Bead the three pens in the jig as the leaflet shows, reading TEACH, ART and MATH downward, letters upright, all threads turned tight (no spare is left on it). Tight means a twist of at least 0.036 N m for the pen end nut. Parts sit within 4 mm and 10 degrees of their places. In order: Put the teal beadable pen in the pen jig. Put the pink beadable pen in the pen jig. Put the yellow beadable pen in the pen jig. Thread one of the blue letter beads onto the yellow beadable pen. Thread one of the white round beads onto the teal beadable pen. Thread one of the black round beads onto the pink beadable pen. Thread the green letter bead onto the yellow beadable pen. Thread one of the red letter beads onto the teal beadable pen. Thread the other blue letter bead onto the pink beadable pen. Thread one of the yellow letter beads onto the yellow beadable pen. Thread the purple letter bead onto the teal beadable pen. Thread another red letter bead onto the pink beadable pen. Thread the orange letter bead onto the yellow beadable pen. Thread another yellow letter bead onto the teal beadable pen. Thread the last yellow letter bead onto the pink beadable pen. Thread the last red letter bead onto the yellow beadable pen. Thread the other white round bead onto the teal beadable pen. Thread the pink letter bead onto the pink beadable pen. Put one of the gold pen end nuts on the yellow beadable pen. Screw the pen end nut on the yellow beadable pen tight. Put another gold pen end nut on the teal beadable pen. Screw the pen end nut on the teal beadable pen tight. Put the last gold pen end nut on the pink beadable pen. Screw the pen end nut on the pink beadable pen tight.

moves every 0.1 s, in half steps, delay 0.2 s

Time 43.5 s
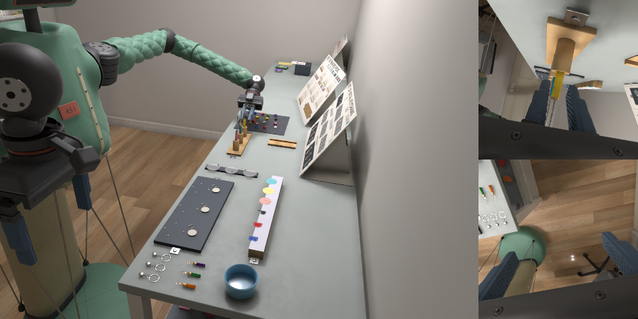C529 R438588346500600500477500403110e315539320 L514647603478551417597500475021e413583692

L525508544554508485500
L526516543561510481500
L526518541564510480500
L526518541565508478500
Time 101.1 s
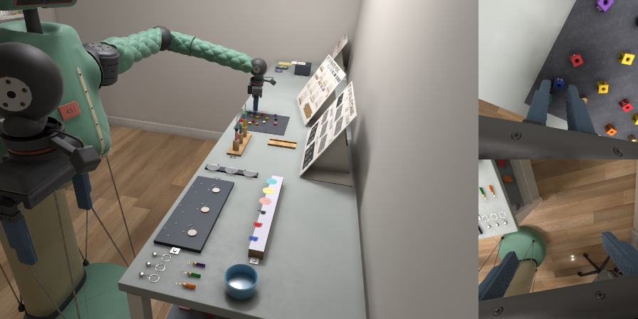C529 R438588346500600500477500403110e315539320 L529661672500600500502500400022e407581694

hold
hold
L498496495
hold
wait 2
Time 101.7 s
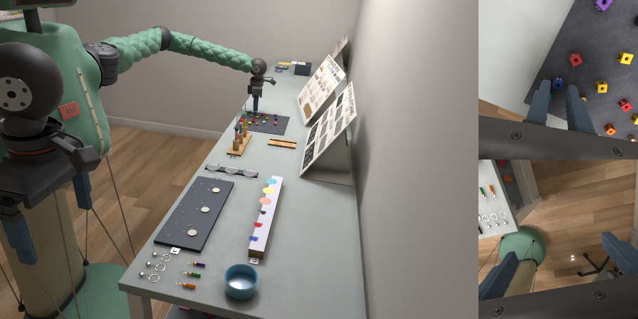C529 R438588347500600500477500403110e315539320 L529661671500600500502500400022e407581694

L497506501500504500500
L499518502499506502500
L500522500
L499518497500502500500
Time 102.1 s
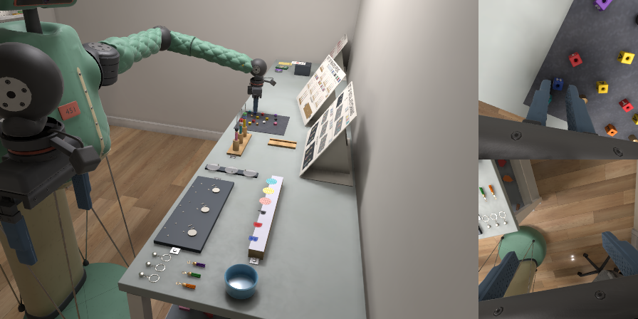C529 R438588346500600500477500403110e315539320 L529663671500600500499500400022e408581694

L496510499
hold
hold
L499494497500500500488
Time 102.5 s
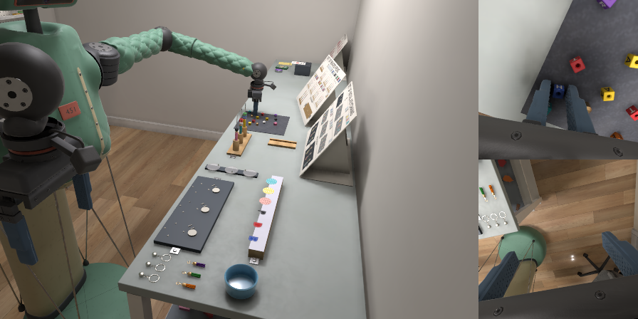C529 R439588347500600500477500403110e315539320 L529666671500600500499500400022e408581694

hold
L498496499
hold
L498494499
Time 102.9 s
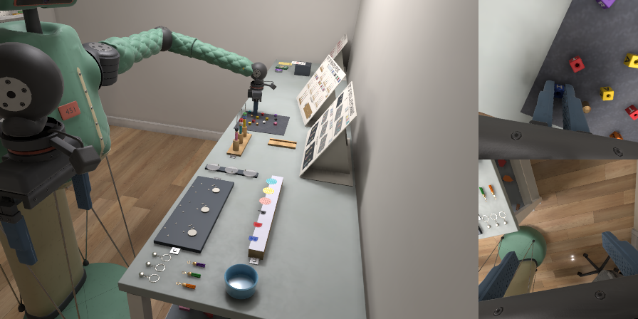C529 R438588347500600500477500403110e315539320 L529666671499600500499500400013e408581693

L498476495501500498497
L496454488501500498497
L488438466502502501497
L484430442500502500505
L482426422500502500500
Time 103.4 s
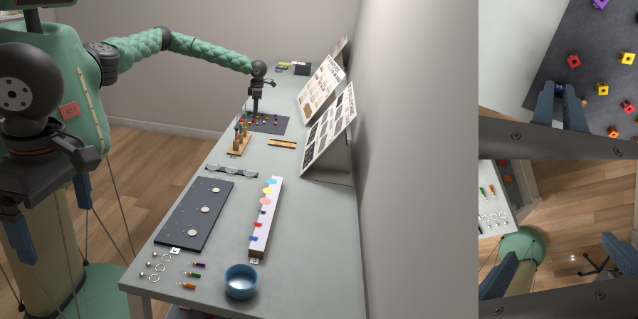C529 R439588347500600500477500403110e315539320 L529660670500600500499500400013e406581694

L480428415499504502500
L477434412499506502500
L478436410500506500500
L477438406500508500500
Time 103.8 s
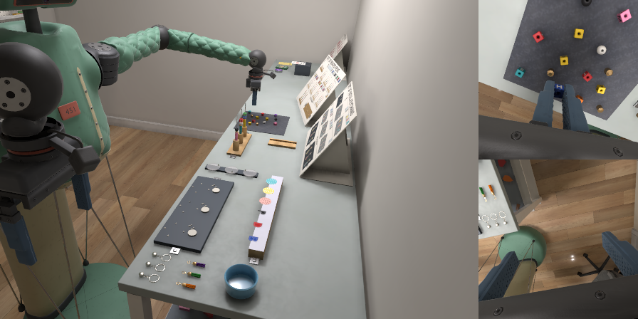C529 R438588346500600500477500403110e315539320 L525645653500600500496500400013e406580694

L476440403499508502500
L476446403497508501500
L475448399498510499500
L475452399500510500500
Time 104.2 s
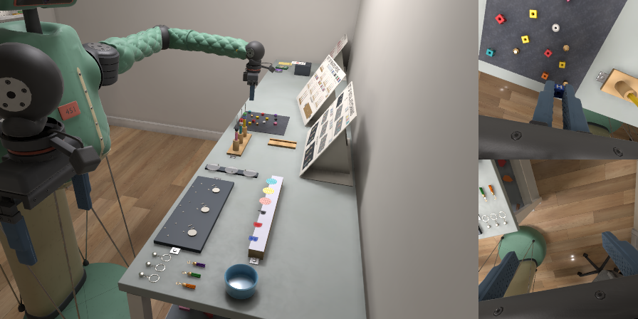C529 R438588346500600500477500403110e315539320 L520632633500600501490500400013e410580693

L475456399499508502500
L474460396499508502500
Re507498498 L474466396500508500500e562498479
L472470395500508500500
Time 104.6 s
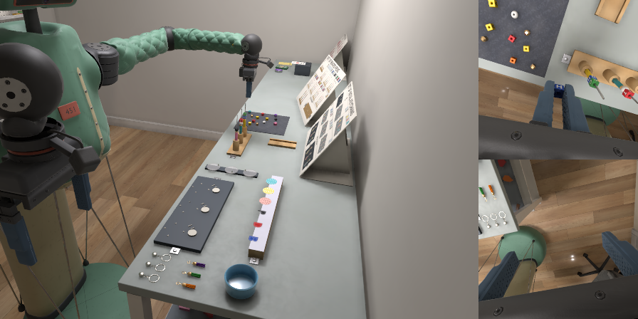C529 R438588346500600500477500403110e315539320 L515623610500600500484500401013e421581690

L470470382498508499500
L472480383500506500500
L475490394499504502500
L475498401
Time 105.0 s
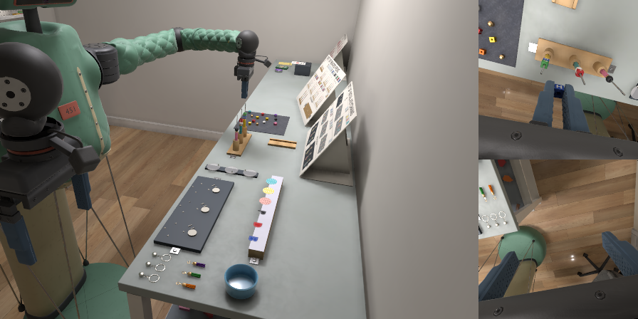C529 R438588346500600500477500403110e315539320 L510617587500600501478501402013e435580684

L478508414498502499500
L485520446498502499500
L491526476
L496518494
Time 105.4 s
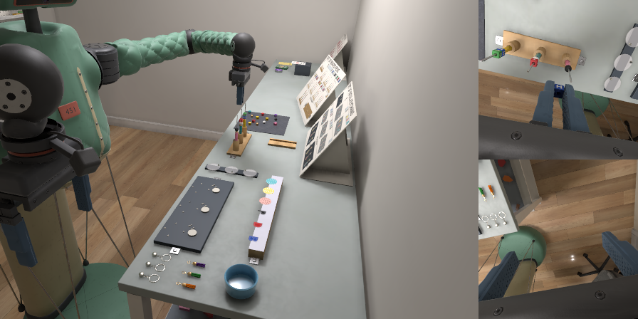C529 R439588346500600500477500403110e315539320 L506618567500600501476501403013e448581677

hold
hold
hold
hold
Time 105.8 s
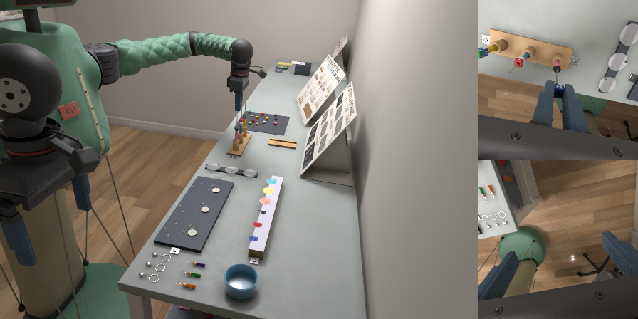C529 R438588346500600500477500403110e315539320 L505621565500600500476500403013e449582677

hold
L497498503
L496498505
hold
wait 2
